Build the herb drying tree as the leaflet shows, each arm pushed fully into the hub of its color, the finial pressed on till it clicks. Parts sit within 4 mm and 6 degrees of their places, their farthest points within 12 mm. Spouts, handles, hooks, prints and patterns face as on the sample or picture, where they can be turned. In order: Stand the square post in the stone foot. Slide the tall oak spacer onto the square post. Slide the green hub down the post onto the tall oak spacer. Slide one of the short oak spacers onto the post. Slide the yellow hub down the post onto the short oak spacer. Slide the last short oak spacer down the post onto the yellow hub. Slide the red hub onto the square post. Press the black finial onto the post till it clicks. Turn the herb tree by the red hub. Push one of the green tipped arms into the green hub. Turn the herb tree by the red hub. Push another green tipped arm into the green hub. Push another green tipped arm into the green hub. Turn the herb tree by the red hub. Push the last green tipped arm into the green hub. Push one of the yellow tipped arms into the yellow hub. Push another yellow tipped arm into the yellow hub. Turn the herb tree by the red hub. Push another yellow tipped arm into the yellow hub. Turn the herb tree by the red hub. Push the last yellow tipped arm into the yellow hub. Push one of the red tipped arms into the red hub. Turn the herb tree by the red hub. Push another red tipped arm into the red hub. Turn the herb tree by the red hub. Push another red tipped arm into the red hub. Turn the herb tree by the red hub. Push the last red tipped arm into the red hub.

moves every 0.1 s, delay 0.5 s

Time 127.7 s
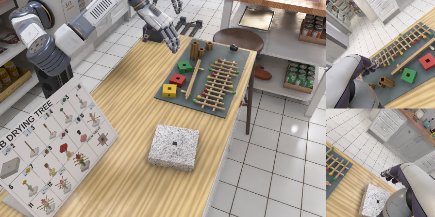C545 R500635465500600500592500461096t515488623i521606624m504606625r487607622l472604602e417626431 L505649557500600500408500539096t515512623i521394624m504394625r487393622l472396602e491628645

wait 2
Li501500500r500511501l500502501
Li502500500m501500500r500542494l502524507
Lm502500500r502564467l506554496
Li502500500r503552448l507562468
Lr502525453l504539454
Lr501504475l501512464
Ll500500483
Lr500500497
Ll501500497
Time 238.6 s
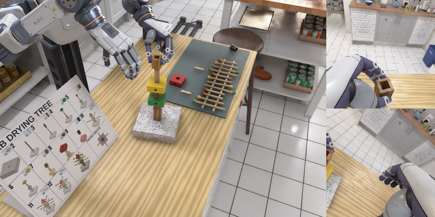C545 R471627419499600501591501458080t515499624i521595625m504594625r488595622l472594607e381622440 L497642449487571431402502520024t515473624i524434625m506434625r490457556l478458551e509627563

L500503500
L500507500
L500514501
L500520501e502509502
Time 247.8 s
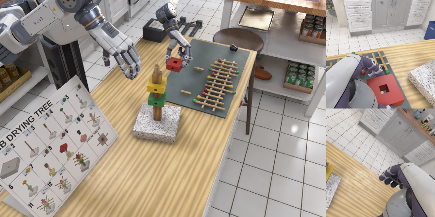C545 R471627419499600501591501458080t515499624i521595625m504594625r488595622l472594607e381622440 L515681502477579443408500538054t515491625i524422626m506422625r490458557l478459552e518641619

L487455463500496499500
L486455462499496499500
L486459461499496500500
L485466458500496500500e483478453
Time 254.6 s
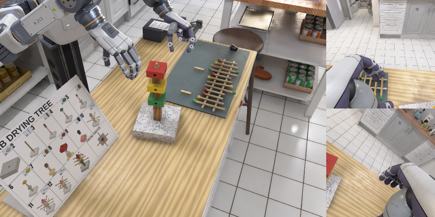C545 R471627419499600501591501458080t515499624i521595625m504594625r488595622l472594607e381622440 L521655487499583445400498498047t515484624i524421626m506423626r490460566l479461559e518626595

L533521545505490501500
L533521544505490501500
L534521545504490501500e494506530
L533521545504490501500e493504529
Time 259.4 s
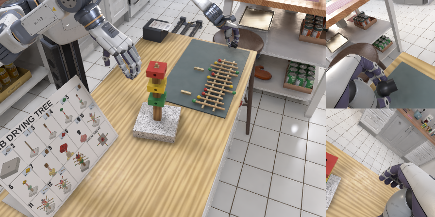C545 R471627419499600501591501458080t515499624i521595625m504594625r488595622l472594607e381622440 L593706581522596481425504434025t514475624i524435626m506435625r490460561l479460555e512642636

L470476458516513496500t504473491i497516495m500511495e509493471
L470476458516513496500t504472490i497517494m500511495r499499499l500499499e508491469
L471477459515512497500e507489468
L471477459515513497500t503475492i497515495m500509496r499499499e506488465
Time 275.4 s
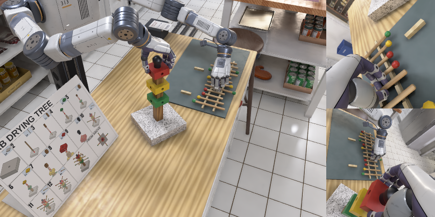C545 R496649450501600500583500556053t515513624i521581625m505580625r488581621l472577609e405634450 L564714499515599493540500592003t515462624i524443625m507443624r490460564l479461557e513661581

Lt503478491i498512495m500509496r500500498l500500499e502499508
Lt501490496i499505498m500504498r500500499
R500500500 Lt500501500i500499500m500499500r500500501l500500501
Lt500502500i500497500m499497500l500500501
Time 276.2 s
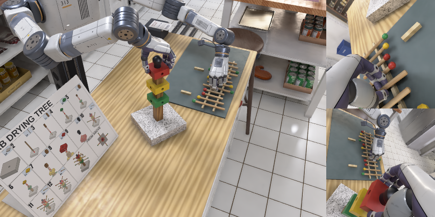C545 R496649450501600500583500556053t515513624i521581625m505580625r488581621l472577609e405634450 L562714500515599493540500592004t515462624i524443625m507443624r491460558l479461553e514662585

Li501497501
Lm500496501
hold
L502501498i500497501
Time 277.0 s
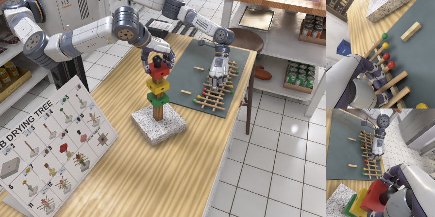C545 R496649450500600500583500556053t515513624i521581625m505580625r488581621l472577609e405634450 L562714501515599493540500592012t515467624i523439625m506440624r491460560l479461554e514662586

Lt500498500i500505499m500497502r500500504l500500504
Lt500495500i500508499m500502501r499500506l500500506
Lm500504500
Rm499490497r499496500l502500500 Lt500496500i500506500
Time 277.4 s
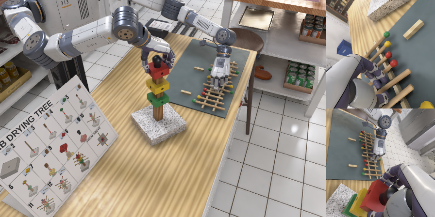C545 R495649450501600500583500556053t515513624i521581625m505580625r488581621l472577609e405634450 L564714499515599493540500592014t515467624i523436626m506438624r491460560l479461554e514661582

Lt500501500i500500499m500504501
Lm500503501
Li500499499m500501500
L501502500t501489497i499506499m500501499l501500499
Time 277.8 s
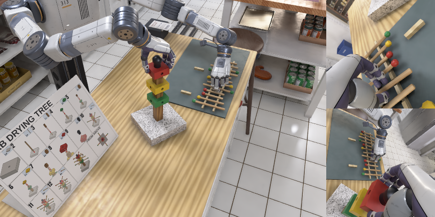C545 R495649450501600500583500556053t515513624i521581625m505580625r488581621l472577609e405634450 L564714499515599493540500592009t515464624i524442626m506438625r490460564l478461558e514661582

Lt502479493i498510498m500504497r500500497l501500498
Lt503472489i497514496m500508496l501500497
Rt502536491m500490498r500496500l499500500 Li497514495m500510495
Lt503476490i497515494r500500497l501500498
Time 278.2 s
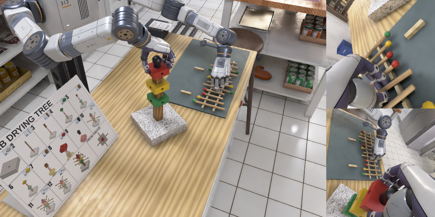C545 R495649450501600500583500556053t516513624i521581625m504580625r487581621l473577609e405634450 L564714499515599493540500592007t514466625i524443625m506443625r490460566l478461560e514661582

Ll501500498
Lr500500497l500500498
hold
Lt504476490r500499497l500500498
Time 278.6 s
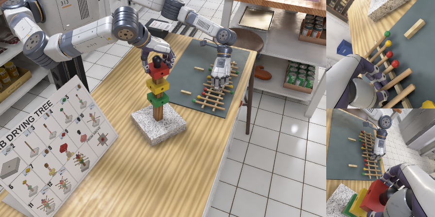C545 R495649450501600500583500556053t516513624i521581625m504579625r487581621l473577609e405634450 L564714499515599493540500592003t514462624i524444626m506443625r490460563l479460557e514661581

Rt501524496i500487499m500494499r500497500 L500501500
Rt500506500i500497500m500498500r500499500 L500500500r500499498l501499498
Rt500498500i500501500m500501500r500502500l500502500 L500498500
Rt500497500i500504500m500504500r500504500l500504500 L500495499m498510495r500499498l500499498
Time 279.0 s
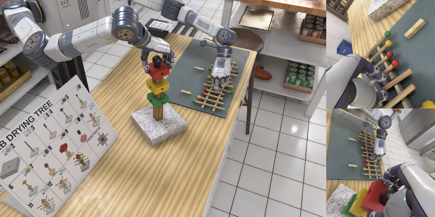C545 R496649450501600500583500556053t516513624i521581625m504579625r487581621l472577609e405634450 L564714499515599493540500592003t514462624i524444626m507443625r490460560l479460555e514661581

R500499500t500493500i500507500m500507500r500507500l500509500 L499492499
R500496500t500488499i500513499m500513499r500510500l501512499 L499490499500499500500
R500493500500501501500t499492500i500507500m500509500r500507500 L499489499r500498499l500499499
R500489500500503500500t499497500i500502500m500504500 L497488497500497500500
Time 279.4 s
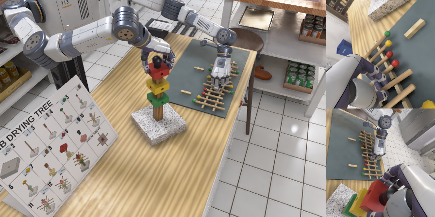C545 R496649450501600500583500556055t516511624i521582625m504580626r487581622l472577609e405634450 L564714499515599493540500592003t514462624i524444626m507443625r490460558l479460553e514661582

R500487500500508500500l500501500 L494487495500496500500
R500488500500514500500t500502500i500498500 L492487494500494500500
R500492500500520500500 L490487492500493500500
R500496500500527500500 L487488490500491500500
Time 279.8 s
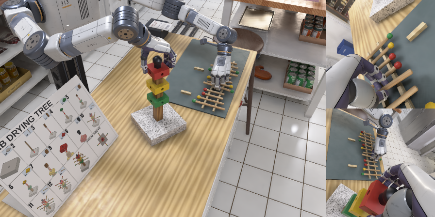C545 R496648450500600500583500556077t516501624i521594625m504592625r487591622l473590608e405633450 L564711499515599494540500592003t514462624i524444626m505443625r490458556l478459551e514659582

R501498500500532500500l500501500 L484489487499490500500
R501499500500535500500e485494492 L482489485499489500500
R501500500500536500500l500502500 L482490485500488500500
R501500500500537500500 L482489485500487500500
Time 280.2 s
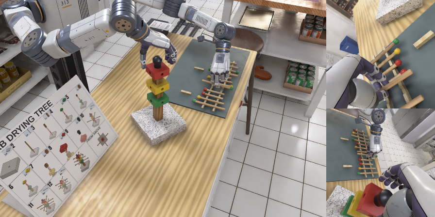C545 R496643450500600499591500541074t515502624i521591625m504591626r487592622l473591608e403631449 L561706497516599495533500595003t514462624i524444626m505443625r490457556l478458551e515658585

R501501500501537500500 L482490485500487500500
R501500500500537499500 L482489484500487500500
R502501500500534500500 L482489484500488500500e501491495
R502501500500530500500 L482489484500488500500
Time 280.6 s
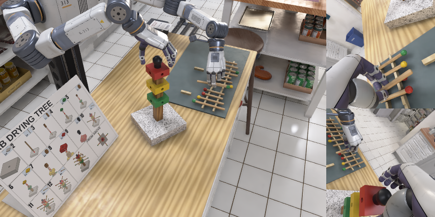C545 R496643450500600499600500496074t515503624i521591625m504591626r487592622l473592608e398629446 L554701491517599497518500598003t514462624i524444626m505443625r490457556l478458551e516657588

R502503500500525500500 L482489485500487500500
R502506499500522500500 L482490485500487500500i497515493
R503508499500520500500t500506500i500494500m500495499r500495500l500495501e511495508 L481490484500487500500
R504510499500517500500l500495501 L481489484500487500500
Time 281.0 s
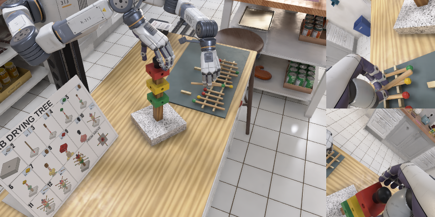C545 R496643450500600500586500449074t515503624i521591625m504591626r487592622l473591609e399626447 L547697485517599500501500600003t514462624i524444626m505443625r490457556l478458551e516655587

R504511500500513500500m500495500r500495500l499496500 L482490484500487500500
R503510500500509500500t500505500i500495500m500495500r500495500l499501499 L481489484500487500500
R502507499500505500500t500505500i500495500m500495500r500495500l499503498 L482490484500487500500
R501504499t500505500i500495500m500495500r500495500l499504498 L482490485500488500500
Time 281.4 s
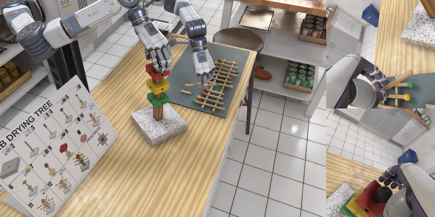C545 R497645450500600500566500425072t515503624i521590625m504590626r487591622l473589609e404625451 L540693480517599503483500599003t514462624i525445625m505443625r490457556l478458551e516652583

Rt500499500i500499500m500495500r500495500l499508498 L482490485500488500500t506476490
Rt500503500i500499500m499500500r500495500 L482490485500489500500e493491479
Rt501517499i500492500m500498500 L484492486500490500500e493491480
Rt502532495i500485499m500495499l500501500 L485494488500492500500
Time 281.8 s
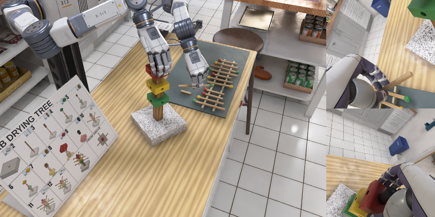C545 R499649450500600500555500416058t515510624i521583625m504583625r487584622l473582611e407625452 L533689473516599506466500594003t514462624i525446625m505443625r490457556l478458551e514650576

R500501500t502536492i500482497m501491498r501496499 L487495490500493500500
R500503500 L490496492500495500500
R501505500t502535491i499479496m500489498 L493497494500497500500
R500507500 L495499495501498500500i495515494m500509496
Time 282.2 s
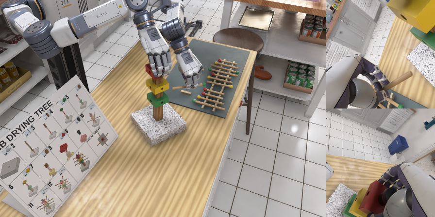C545 R499649449500600500554500416056t515510624i521582625m504582625r487580622l472590609e407625452 L526685468515599508452500588003t514462624i525445625m505443624r490457556l478458551e512647568

R501509500t501534491i499479497 L496500496
hold
hold
hold
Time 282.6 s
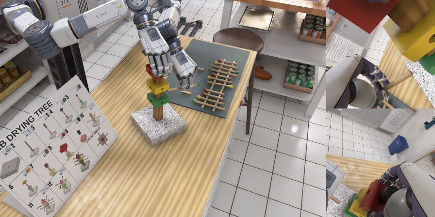C545 R499649449500600500554500416053t516513624i521582625m504581625r488581621l473589609e407625452 L521683465514599509446500584003t514462624i525445625m505443624r490457556l478458551e510646563

hold
hold
L502501498
hold
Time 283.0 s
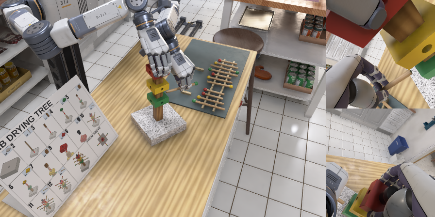C545 R499650450501600499554499416053t516513624i521582625m504581625r488581621l473589609e407626452 L520683464514598510445500583003t514462624i523445626m506444624r490457556l478458551e509646562

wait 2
L500501497501498498500
L499500496502496497500
L498499494503494496500
L498499494502495496500t506477490i497517492m500508496
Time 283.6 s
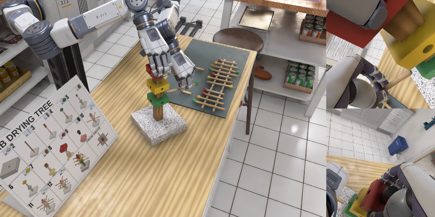C545 R499650450501600499554499416053t516513624i521582625m504581625r488581621l473589609e407626452 L520683464514598510445500583003t514462624i523445626m506444624r490457556l478458551e509646562

L498500496502497497500
Rt500534492
hold
hold
hold
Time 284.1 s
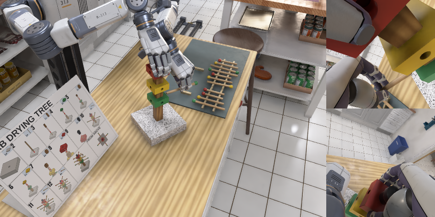C545 R499650450501600499554499416053t516513624i521582625m504581625r488581621l473589609e407626452 L519682462518598513440500580003t514462624i523445626m506444624r490457556l478458551e506644558

hold
L501502499500498499500
L501502498501496499500
L500502497501496498500
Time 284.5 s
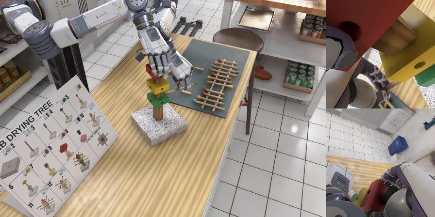C545 R499650450501600500554499416053t515513624i521582625m504581625r488581621l473589609e407626452 L519682462519597514439500579003t514463624i524446625m507444624r490457556l478458551e506644557

L500501497501496498500
L498501497501498499500
L497501496
L496501496
L496501496
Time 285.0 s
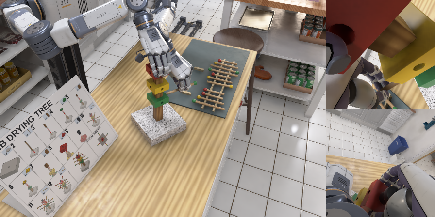C545 R499650450501600500554499416053t515513624i521582625m504581625r488581621l473589609e407626452 L519683462520597516436501577003t514463624i524446625m507444624r490457556l478458551e505644555

L497501497
L498501497
hold
hold
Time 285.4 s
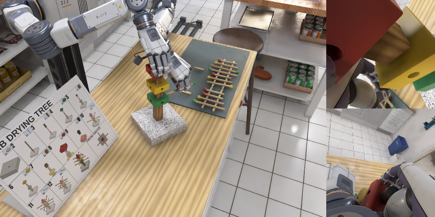C545 R499650450501600500554499416053t515513624i521582625m504581625r488581621l473589609e407626452 L518683461521596517435501576003t514463624i524446625m507444624r490457556l478458551e504644554

hold
L499501498497500498500
L499501499494500496500
L498502500489500493500e509505514
L498502501486500492500t508476490
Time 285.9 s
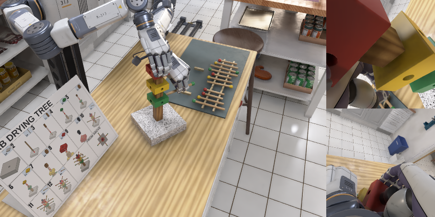C545 R499650450501600499554499416053t515513624i521582625m504581625r487581621l473589609e407626452 L517683461521596517434501576003t514463624i524446625m507444624r490457556l478458551e503644553

L498502502485500491500
L498502502485500491500
L498502501487500492500
L499502500490500494500
hold
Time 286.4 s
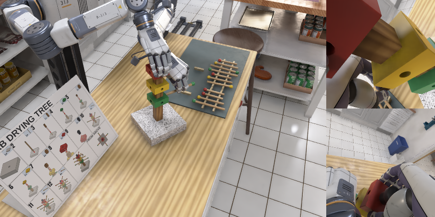C545 R499650450501600500554499416053t515513624i521582625m504581625r487581621l473589609e407626452 L517682460526596510435510575003t514463624i524446625m507444624r490457556l478458551e505645556

hold
L500501498500500500500
hold
hold
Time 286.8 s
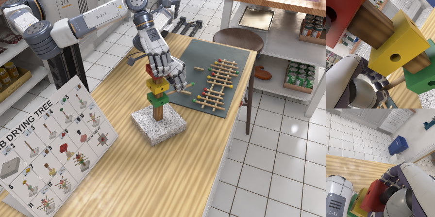C545 R499650450501600500554499416053t515513624i521582625m504581625r487581621l473589609e407626452 L516683461538592489437535570003t514463624i524446625m507444624r490457556l478458551e509650563

L499501498
L497500498501498499500
L495500497
L494500495501499499500
L494501494
Ri501480497r500496500 L494501494e497496493
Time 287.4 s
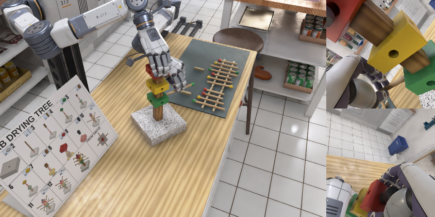C545 R499650450501600499554499416053t515513624i521582625m504581625r487581621l473589609e407626452 L516683461540591486438538569003t514463624i524446625m507444624r490457556l478458551e509650564

L494501495
L493500494
L493501494
L493501494t509477491i496517492
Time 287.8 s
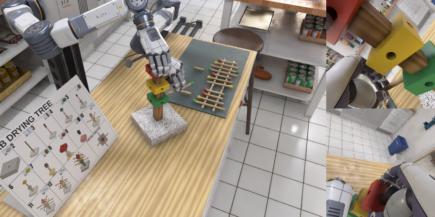C545 R499650450501600499554499416053t514513624i521582625m504581625r487581621l473589609e407626452 L515682460542590488437538568003t514463624i524446625m507444624r490457556l478458551e508650562

L493501494
L492500493
Rt504535492i499480497r500495500 L491501493t510475490
R500501498500500500500 L500501499500501500500
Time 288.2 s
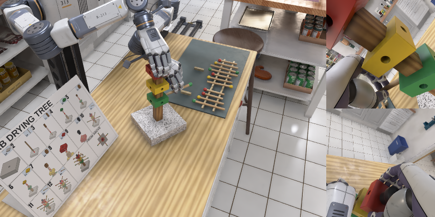C545 R499650450501600499554499416053t514513624i522581625m504581625r487582621l473589609e407626452 L513682459542590488437538568003t514463624i524446625m507444624r490457556l478458551e507649560

hold
hold
hold
hold
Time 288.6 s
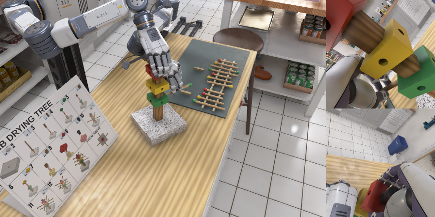C545 R499650450500600499554499416053t513513624i522581625m504581625r487582621l473589609e407626452 L513682459542590489437538567002t514463625i529448625m507444624r490457556l478458551e507649559

hold
hold
Lt510475489i491516491m499507497
L499499500
